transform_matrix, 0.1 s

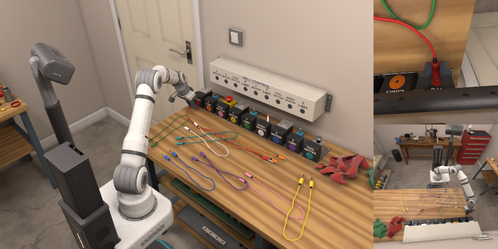R 708 297 34, 37 -1 -93, 3 100 0, 14. Base. Camera -434 -910 1110, 54 60 -59, 69 -71 -9
matrix: -0.927 0.026 0.374 0.708 0.023 1.000 -0.011 0.297 -0.374 -0.001 -0.927 0.034; gripper: 0.014
base: 0.000 0.000 0.000

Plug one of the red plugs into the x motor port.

matrix: -0.927 0.027 0.375 0.711 0.024 1.000 -0.011 0.296 -0.375 -0.001 -0.927 0.033; gripper: 0.000
